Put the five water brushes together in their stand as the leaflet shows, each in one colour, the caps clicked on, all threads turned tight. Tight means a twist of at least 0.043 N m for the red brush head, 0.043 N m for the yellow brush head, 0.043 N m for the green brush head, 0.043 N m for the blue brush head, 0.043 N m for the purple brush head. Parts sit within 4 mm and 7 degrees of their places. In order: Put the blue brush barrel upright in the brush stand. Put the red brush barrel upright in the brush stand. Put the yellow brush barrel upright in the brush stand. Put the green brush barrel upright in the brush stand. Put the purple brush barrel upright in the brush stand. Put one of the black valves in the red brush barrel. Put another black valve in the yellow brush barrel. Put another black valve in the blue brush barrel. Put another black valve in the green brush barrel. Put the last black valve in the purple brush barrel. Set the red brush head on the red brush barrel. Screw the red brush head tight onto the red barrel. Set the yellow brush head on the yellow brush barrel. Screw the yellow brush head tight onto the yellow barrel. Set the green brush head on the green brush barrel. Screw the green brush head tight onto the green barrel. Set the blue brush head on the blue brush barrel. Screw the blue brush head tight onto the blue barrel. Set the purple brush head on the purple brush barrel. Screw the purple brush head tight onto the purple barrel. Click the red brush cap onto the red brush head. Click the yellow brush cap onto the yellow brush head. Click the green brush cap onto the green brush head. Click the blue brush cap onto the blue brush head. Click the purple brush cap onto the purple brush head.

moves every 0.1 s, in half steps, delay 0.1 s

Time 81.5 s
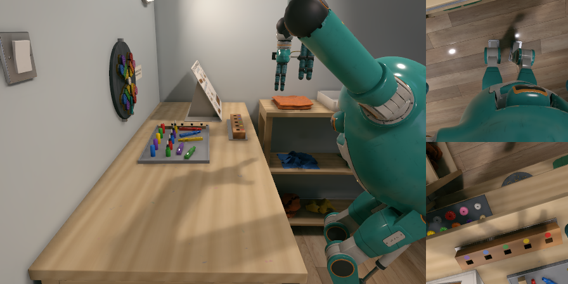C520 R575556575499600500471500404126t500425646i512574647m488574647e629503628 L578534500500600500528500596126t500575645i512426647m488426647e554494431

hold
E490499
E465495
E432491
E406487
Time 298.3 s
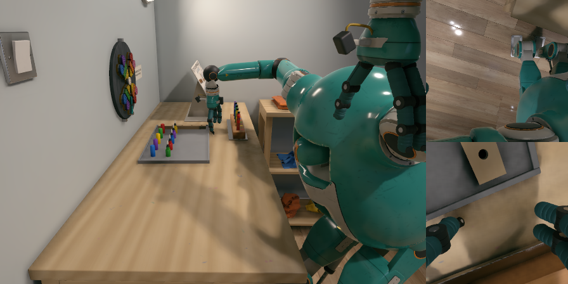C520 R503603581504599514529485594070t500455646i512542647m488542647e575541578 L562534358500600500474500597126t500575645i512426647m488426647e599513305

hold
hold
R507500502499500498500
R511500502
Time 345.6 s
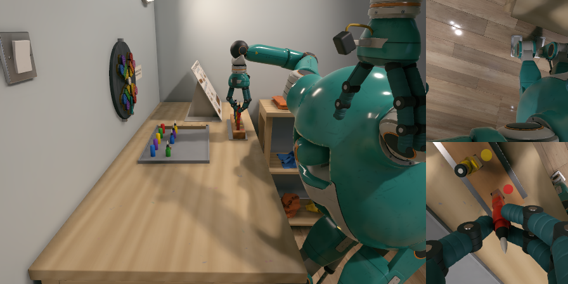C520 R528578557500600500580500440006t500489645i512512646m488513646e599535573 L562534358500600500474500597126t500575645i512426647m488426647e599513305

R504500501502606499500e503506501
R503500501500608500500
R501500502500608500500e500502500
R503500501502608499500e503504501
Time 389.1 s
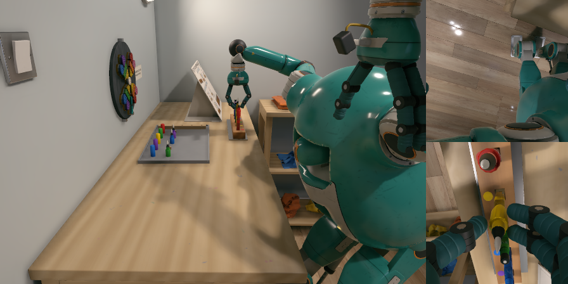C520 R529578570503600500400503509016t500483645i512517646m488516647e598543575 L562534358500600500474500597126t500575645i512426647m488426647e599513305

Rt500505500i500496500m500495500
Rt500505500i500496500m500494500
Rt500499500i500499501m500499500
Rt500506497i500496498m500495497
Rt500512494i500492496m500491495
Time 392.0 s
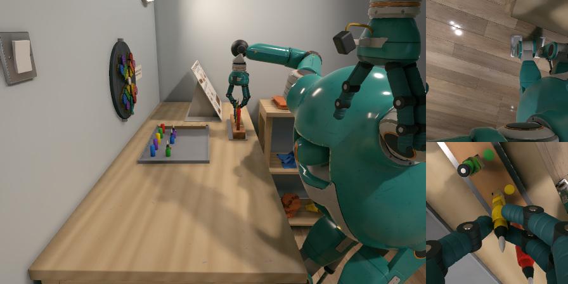C520 R529578571498600501581502442006t500489645i512512646m488512646e603534572 L562534358500600500474500597126t500575645i512426647m488426647e599513305

R503500501500606500500e499490498
R504500499502608499500e499506503
R502500499502608499500
R502502499502606499500
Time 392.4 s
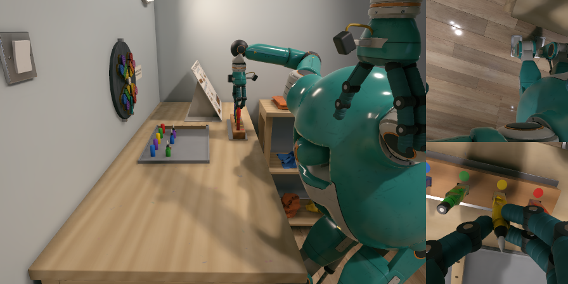C520 R529578571500600502516502401006t500489645i512512646m488512646e602535572 L562534358500600500474500597126t500575645i512426647m488426647e599513305

R502500499502606499500e498496501
R502500499503606501500e492510503
R502502499503608501500
R502500499500602500500
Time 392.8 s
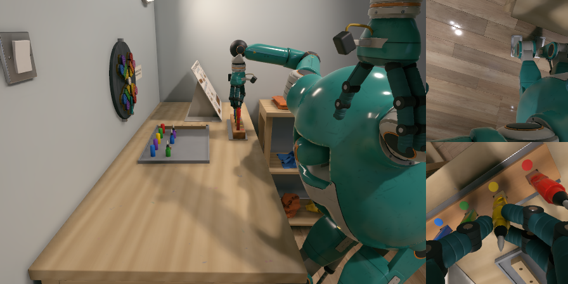C520 R529578571502600502441503419006t500489645i512512646m488512646e601534572 L562534358500600500474500597126t500575645i512426647m488426647e599513305

R502500499500576500500
R500500500500546500500
R499500498500522500500
hold
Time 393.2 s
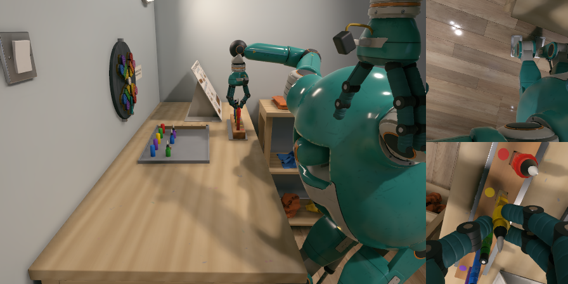C520 R530578571503600501407503464006t500489645i512512646m488512646e602531572 L562534358500600500474500597126t500575645i512426647m488426647e599513305

R500500500
hold
Rt500511496i500492497m500491497
Rt500504499i500497499m500497499
Rt500499500i500501500m500501500
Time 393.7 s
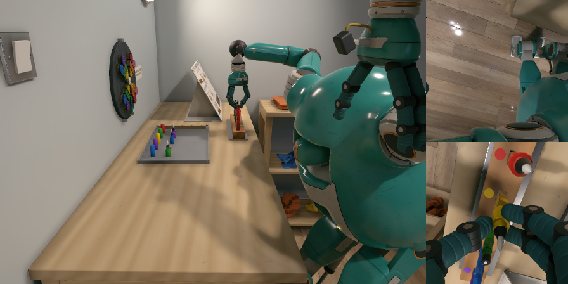C520 R530578570503600501406503467006t500488645i512512646m488512646e602531572 L562534358500600500474500597126t500575645i512426647m488426647e599513305

Rt500498499i500502500m500502500
Rt500497499i500503500m500503500
Rt500496500i500504500m500504500
Rt500494500i500506500m500506500
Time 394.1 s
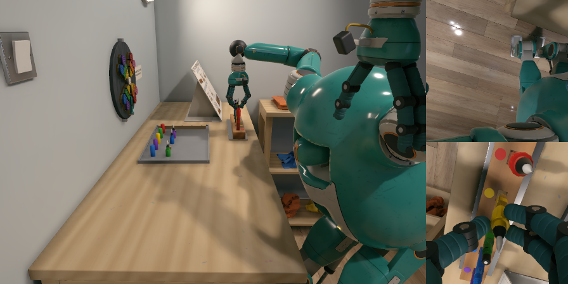C520 R530578571503600501406503467013t500485645i512515646m488515646e602531572 L562534358500600500474500597126t500575645i512426647m488426647e599513305

Ri500504501
Rt500497500
Rm500501500
R500500500500496500500
R500496500500480500500
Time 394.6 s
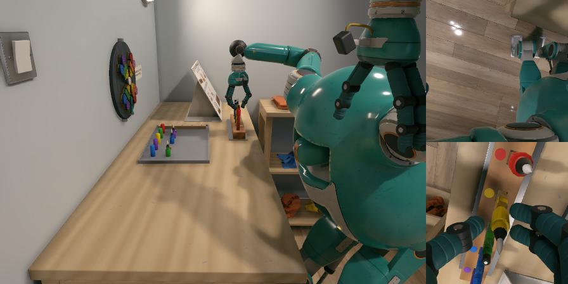C520 R530578571503600501406503467023t500480645i512520647m488520646e602531572 L562534358500600500474500597126t500575645i512426647m488426647e599513305

R500494500500458500500
R498490501500430500500
R499488503499406498500
R499492503499396498500
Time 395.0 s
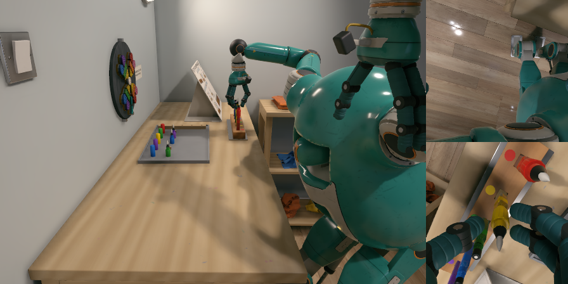C520 R529577571502600502420503440023t500480645i512520647m488520646e601533572 L562534358500600500474500597126t500575645i512426647m488426647e599513305

R498498501497394499500
R498500501497394499500
R498500501499392498500
R498500501500392500500
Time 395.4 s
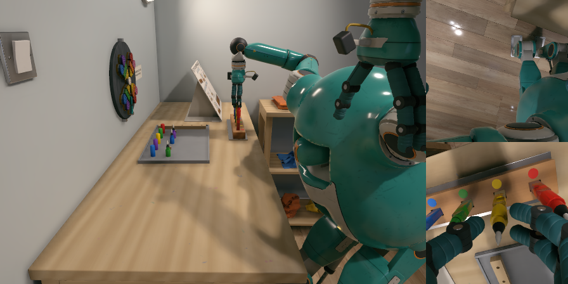C520 R529576571501600503486503401023t500480645i512520647m488520646e600538573 L562534358500600500474500597126t500575645i512426647m488426647e599513305

R497500499498394501500e500506500
R497500499497394499500e504494499
R499500498499394498500
R499500498500392500500
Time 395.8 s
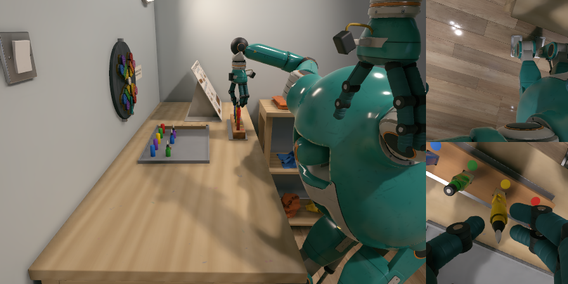C520 R529576571499600502560502420023t500480645i512520647m488520646e600540574 L562534358500600500475500597126t500575645i512426647m488426647e599513305

R499500498498394501500e506498498
R499500498497394499500e506490498
R499498498499394498500
R499500498499392498500e494508502
